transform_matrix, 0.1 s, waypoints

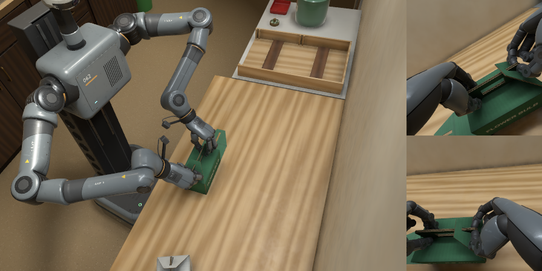R 561 -100 861, -11 62 -78, 96 -12 -24, 0, tips 17 39 107, 25 55 109, 6 44 75, -13 40 67. L 543 3 854, 7 -17 -98, -99 -15 -4, 8, tips 16 -35 123, 25 -60 125, 6 -59 123, -14 -43 57. Base. Camera 1004 -581 1859, -39 50 -78, 85 52 -9
right matrix: 0.238 0.965 -0.114 0.561 0.775 -0.118 0.621 -0.100 0.586 -0.236 -0.775 0.861; gripper: 0.000; thumb: 0.017 0.039 0.107; index: 0.025 0.055 0.109; middle: 0.006 0.044 0.075; ring: -0.013 0.040 0.067
left matrix: 0.142 -0.987 0.071 0.543 -0.973 -0.152 -0.173 0.003 0.181 -0.044 -0.982 0.854; gripper: 0.008; thumb: 0.016 -0.035 0.123; index: 0.025 -0.060 0.125; middle: 0.006 -0.059 0.123; ring: -0.014 -0.043 0.057
base: 0.000 0.000 0.000

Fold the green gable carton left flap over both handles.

right matrix: 0.237 0.965 -0.117 0.560 0.773 -0.114 0.625 -0.101 0.589 -0.238 -0.772 0.860; thumb: 0.018 0.042 0.105; index: 0.025 0.049 0.106; middle: 0.006 0.044 0.072; ring: -0.013 0.040 0.064
left matrix: 0.143 -0.988 0.066 0.541 -0.975 -0.152 -0.165 0.007 0.173 -0.041 -0.984 0.864; gripper: 0.030; thumb: 0.016 -0.024 0.123; index: 0.026 -0.071 0.125; middle: 0.006 -0.072 0.124; ring: -0.014 -0.042 0.061
base: 0.000 0.000 0.001
